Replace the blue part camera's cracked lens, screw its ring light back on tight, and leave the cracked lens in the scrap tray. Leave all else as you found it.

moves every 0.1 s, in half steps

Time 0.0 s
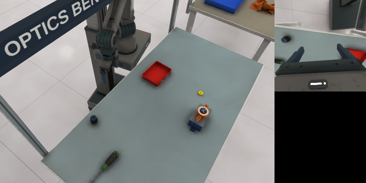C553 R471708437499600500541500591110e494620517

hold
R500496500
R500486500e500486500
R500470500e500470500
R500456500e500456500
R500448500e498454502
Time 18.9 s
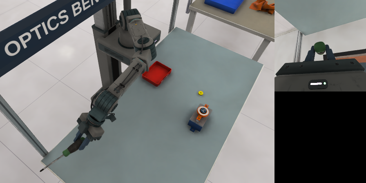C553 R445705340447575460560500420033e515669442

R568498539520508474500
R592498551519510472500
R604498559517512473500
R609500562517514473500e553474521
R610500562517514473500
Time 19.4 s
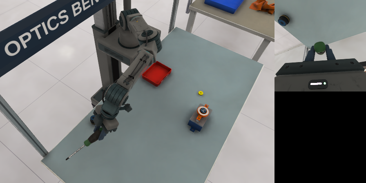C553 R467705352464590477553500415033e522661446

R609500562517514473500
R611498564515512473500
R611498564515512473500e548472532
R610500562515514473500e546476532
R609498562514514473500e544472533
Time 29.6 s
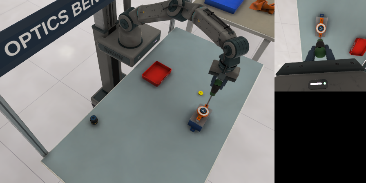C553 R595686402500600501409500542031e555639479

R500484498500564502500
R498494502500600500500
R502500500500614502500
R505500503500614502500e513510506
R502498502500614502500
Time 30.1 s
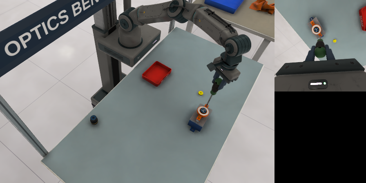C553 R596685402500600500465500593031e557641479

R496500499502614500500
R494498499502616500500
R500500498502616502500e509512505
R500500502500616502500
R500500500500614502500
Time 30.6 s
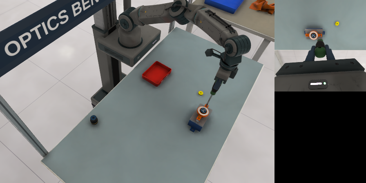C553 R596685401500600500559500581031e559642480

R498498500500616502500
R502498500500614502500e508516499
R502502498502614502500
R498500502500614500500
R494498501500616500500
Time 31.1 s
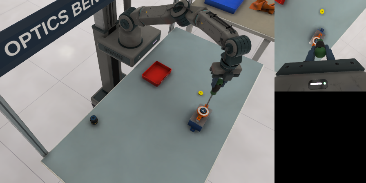C553 R595685401500600500600500495031e561644480

R499498504500616500500
R502500500500616502500e508516497
R499500496502616502500
R500500498502614502500
R498498500500614500500
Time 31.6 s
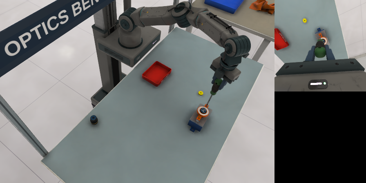C553 R595685401500600501549501413031e562647480

R498500502500616500500
R502500502500616502500e509510503
R500498502500616502500
R502506500500590502500
R500516500500548500500
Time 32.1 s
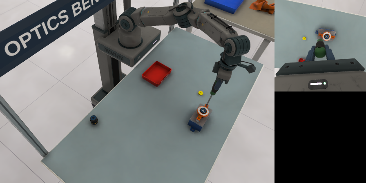C553 R595685402500600500458500409031e564648481

R498520498500516500500
hold
R498506500
hold
hold
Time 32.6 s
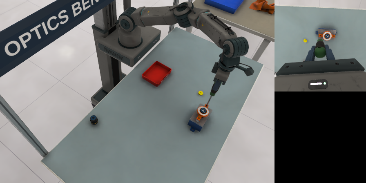C553 R595687402501600500452500412031e565648482

R502506498500454502500e500508498
R499506496500410500500
R499506496500384500500
R496506501498384498500
R500506500498382500500e501496504
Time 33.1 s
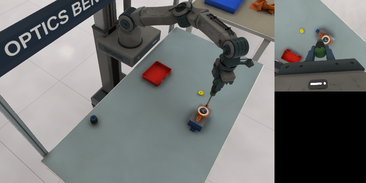C553 R595687402501600500517500401031e563647482

R500506500498382500500
R502506498500382502500
R500506498500384500500
R500506498500384500500
R500506498500382500500e493496497
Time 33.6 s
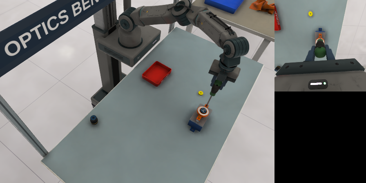C553 R595687402501600500592499460031e562645481

R500506498500382500500
R500506502498382500500
R500506502498382500500
R500506498500382500500e494498499
R498506498500382500500
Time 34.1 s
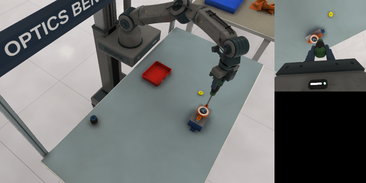C553 R596687402500600500583500556031e560643481

R498506498500382500500
R498506500498382500500
R498506500498382500500
R497506496500384500500e493500497
R497506496500384500500
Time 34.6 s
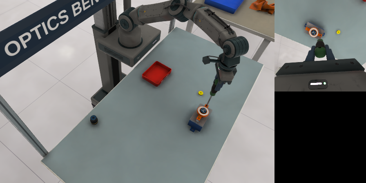C553 R595687402501600500498500600031e558640481

R502506500498382502500
R500506500498382500500
R500506500498382500500
R500504498500390500500
R498496498500426500500
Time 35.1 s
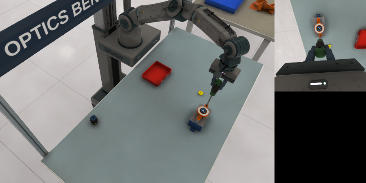C553 R596687402500600500416500554031e555639479

R498488498500474500500
R496486499500536500500
R500492498500584502500e511508506
R502498502500610502500e516510507
R505500503500614502500
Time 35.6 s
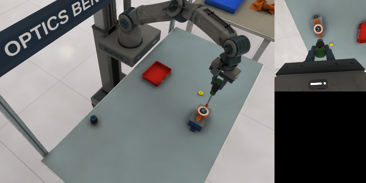C553 R595685401500600500439500579031e556640479

R503500504500614502500
R500498502500614502500
R500500500500616502500
R498500498502616500500e511510502
R498498498502616500500
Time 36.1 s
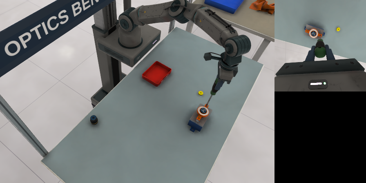C553 R596685402500600500533500594031e558641480

R500500500500614502500
R500500500500614502500
R500500500500616502500
R495498497502616500500e508512501
R498500500500614500500
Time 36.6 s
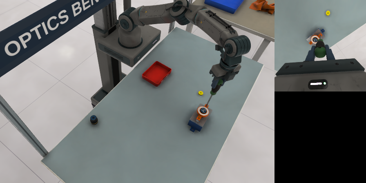C553 R595685401500600500597500524031e560644480

R500500502500614502500
R502498502500616502500
R499500496502616502500
R495500497502616500500
R496500503500614500500e511508502
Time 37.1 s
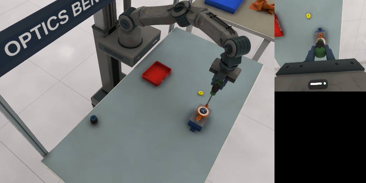C553 R595685401500600501573500431031e561646480

R500498500500616502500
R502498502500614502500
R502500500500616502500
R496500503500616500500
R500500502500608502500e509510503
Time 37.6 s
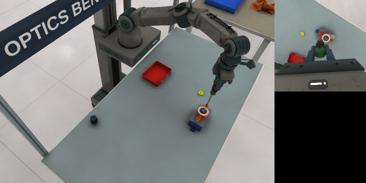C553 R595685402500600500482500402031e563647481

R500508500500570500500
R498518500500530500500
R498514500500506500500
hold
hold
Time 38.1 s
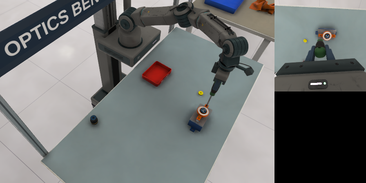C553 R595687402501600500452500412031e565648482

hold
hold
R502506498500454502500
R499506496500410500500
R500506500498386500500
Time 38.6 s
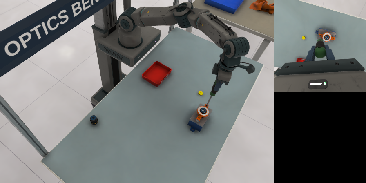C553 R595687402500600500478500402031e564648481

R496508501498384498500e503494504
R500508500498382500500
R499508496500382500500
R502508498500382502500
R500508498500382500500
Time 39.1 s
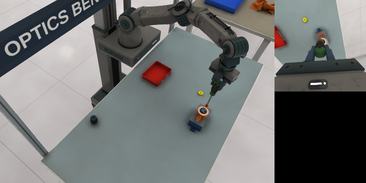C553 R595687402501600500570499428031e562646481

R498508500498382500500e500494500
R500508498500384500500e496496501
R502508500498384502500e498496498
R502508500498382502500e497494496
R498508498500382500500e493494497
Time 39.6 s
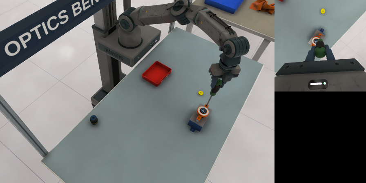C553 R596687402500600499598500519031e561644481

R498508498500382500500e493494495
R498508498500382500500e491494495
R498506500498382500500e495492497
R498506500498382500500
R502506500498382502500
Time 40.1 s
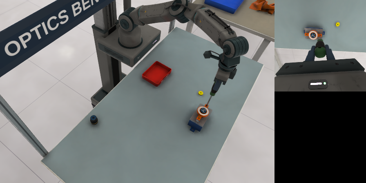C553 R595687402501600500537500593031e559641481

R500506500498384502500
R497506496500384500500
R498506498500382500500
R499506496500382500500e493500495
R500506500498382500500
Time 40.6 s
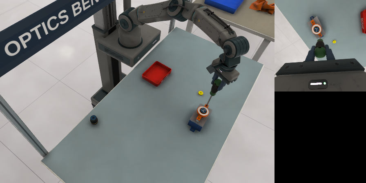C553 R595687402501600500442500582031e556639479

R498504500498390500500
R498496500498426500500
R498488498500474500500
R500486498500536502500
R500490500500584502500
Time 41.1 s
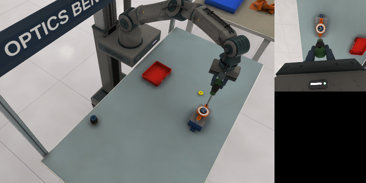C553 R595685402500600500414500551031e554638479

R502498502500610502500
R500500500502614500500e513512504
R498500500502614500500
R502500502500616502500
R502498500500616502500
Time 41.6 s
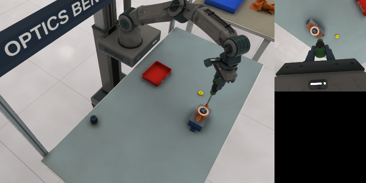C553 R595685402500600500494500600031e557641480

R502498500500614502500
R498500498502614500500
R499500496502616502500
R498500498502616502500e511512502
R498500500500616502500
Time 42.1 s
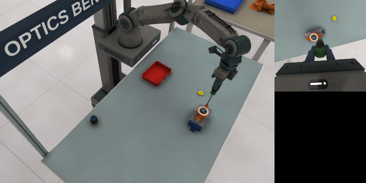C553 R595685401500600501580500560031e559643479

R498500502500614500500
R500500500500614502500
R500500500500616502500
R500500500500616502500e508512501
R500498502500616500500
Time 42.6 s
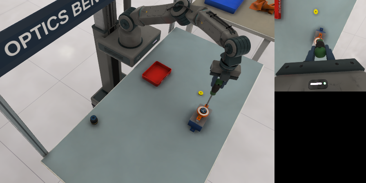C553 R595685402500600500594500465031e561644481

R498498500500614500500
R496500499502614500500
R500500498502616502500e506514499
R500500502500616502500
R502500500500616502500
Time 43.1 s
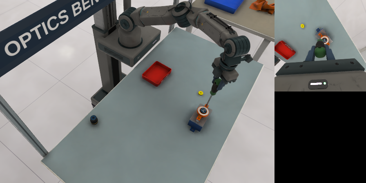C553 R595685401500600500521500402031e563647481

R498498502500614500500
R500500498500608502500
R498510502500570500500e511510502
R498518502500530500500e513512504
R498514500500506500500e507506505
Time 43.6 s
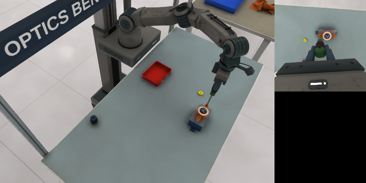C553 R595687402501600500452500412031e564648482

R500508498e504504499
hold
hold
hold
R498508498500454500500
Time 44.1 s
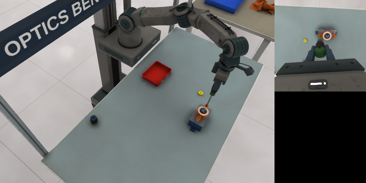C553 R595687402501600500452500412031e564648482

R499508496500410500500
R500508500498386500500
R500508500498384500500
R500508500498382500500e500496498
R499508496500382500500e497502492
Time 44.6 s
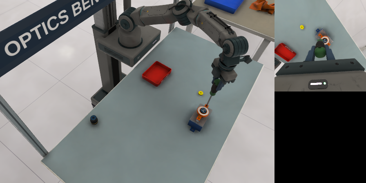C553 R595687402501600499536499407031e563646482

R497508496500382500500
R499508496500382500500
R502508500498382502500
R502508500498384502500
R498508500498384500500
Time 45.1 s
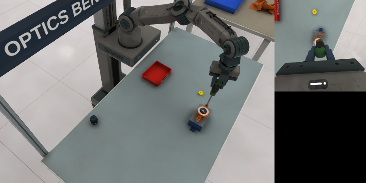C553 R595687402501600500598499480031e561644481

R498508498500382500500e495498497
R498508498500382500500
R502508498500382502500
R502508500498382502500
R502508500498382502500
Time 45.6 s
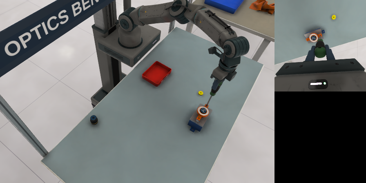C553 R596687402501600500570500571031e559642480

R498508498500382500500e494496501
R498508498500382500500
R498508498500384500500
R498506500498384500500
R498506500498382500500
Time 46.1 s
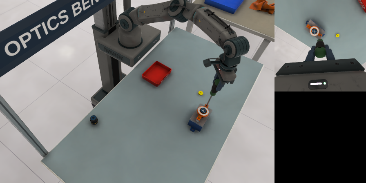C553 R595687402501600500479500598031e557640480

R498506500498382500500
R497506496500382500500e493498495
R497506496500390500500
R502496498500426502500
R502488500498474502500
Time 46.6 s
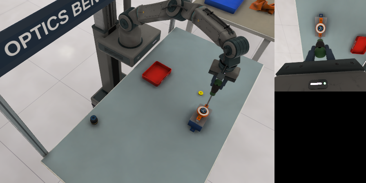C553 R595687402500600501410500545031e554638479

R500486502498536502500
R498490500500584500500
R500498502500610500500
R499502494502614502500
R500500498502614502500e511516502
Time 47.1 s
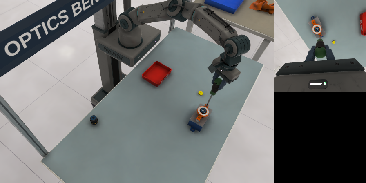C553 R595685402500600500455500590031e555639479

R502498502500614502500
R502500502500616502500
R502498502500616502500
R497500496502616502500
R496500499502614500500
